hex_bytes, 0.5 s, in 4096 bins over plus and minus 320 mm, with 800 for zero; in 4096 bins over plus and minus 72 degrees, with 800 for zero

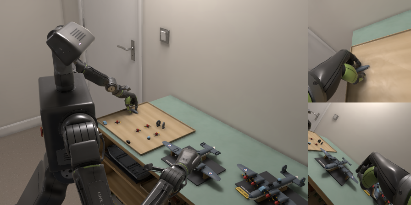R 142 810 1086, 29 76 58, 36 -65 67, 0, tips 21 44 80, 18 48 124, 6 44 74, -10 40 66, -22 38 59. L -112 947 1787, 23 97 -13, -59 3 -81, 16, tips 15 -25 124, 15 -69 125, 6 -44 74, -10 -40 66, -21 -39 59. Base. Camera 969, 0 45 89, 100 -1 0

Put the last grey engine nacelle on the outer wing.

800800800800800800FFF8008008008008008008008008008008008008008008008027FD805800800800E1C8017EE8007FD817801800800800800800800800800800800800800
